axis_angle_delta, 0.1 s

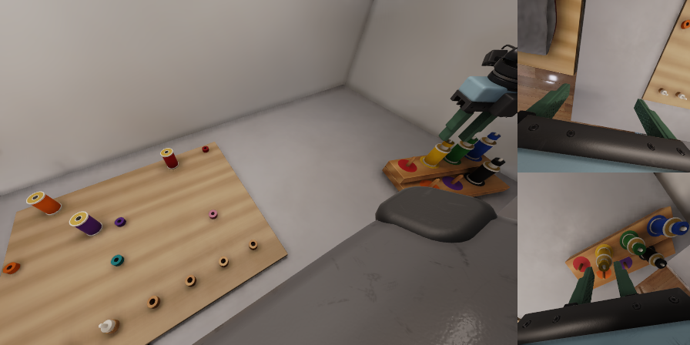R 285 -605 134, 0 0 -100, -56 -83 0, 34. L 352 507 181, 0 0 -100, 0 -100 0, 110. Base. Head -30 50. Camera 207 -39 419, 56 -32 -77, -50 -87 0

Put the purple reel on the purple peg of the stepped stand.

right position: 1.0 2.0 2.3; rotation: 0.55 0.64 0.53 0.1
left position: 0.0 0.0 0.0
base: 0.0 0.0 0.0
